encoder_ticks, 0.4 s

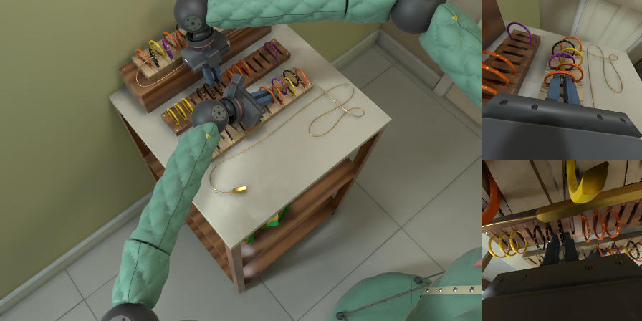R joints 96 14 -95 66 108 -97 55, 899 41 62, -26 2 -97, -5 -100 -1, 11. L joints 83 40 -91 101 -45 37 -61, 778 -44 35, -5 -90 -42, -100 5 0, 9. Torso joints 482. Camera 337 422 1017, 32 -26 -91, -67 -74 -2
3136,2203,966,2795,3282,948,2676,11,2987,2502,1016,3196,1541,2464,1351,9,482

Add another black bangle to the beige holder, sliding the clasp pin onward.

3136,2202,965,2794,3282,947,2675,0,2986,2502,1017,3196,1542,2465,1350,0,482
